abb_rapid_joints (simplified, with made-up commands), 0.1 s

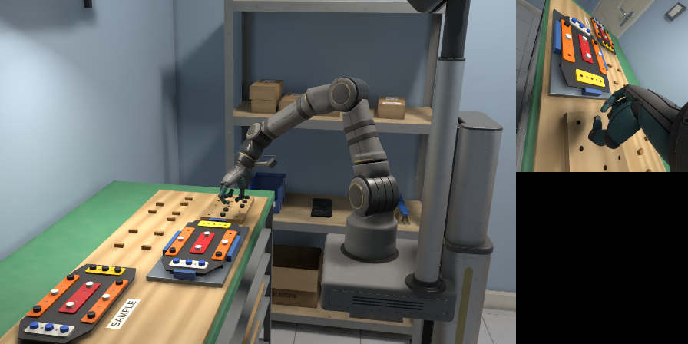R joints 59 20 30 107 34 50 -97, 453 -124 67, 0 0 -100, 71 70 0, 9, tips 14 24 91, 15 55 92, 5 37 62. Torso joints 496. Base. Camera 155 1283 608, 15 -94 -30, -99 -16 1
MoveAbsJ [58.8,20.4,30.1,107.0,34.4,50.4,-96.7], v10, fine, tool0;
g_MoveTo 9.3;
Set_thumb [14.2,23.9,90.6];
Set_index [14.6,55.0,91.8];
Set_middle [5.4,36.7,62.4];
Set_torso [496.0];
Set_base [0.0,0.0,0.0];

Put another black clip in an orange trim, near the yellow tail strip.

MoveAbsJ [61.9,25.8,26.8,100.9,31.5,54.8,-100.6], v300, fine, tool0;
g_MoveTo 9.0;
Set_thumb [14.3,24.2,90.5];
Set_index [14.3,54.5,92.2];
Set_middle [5.3,36.9,62.8];
Set_base [0.0,-0.2,0.0];
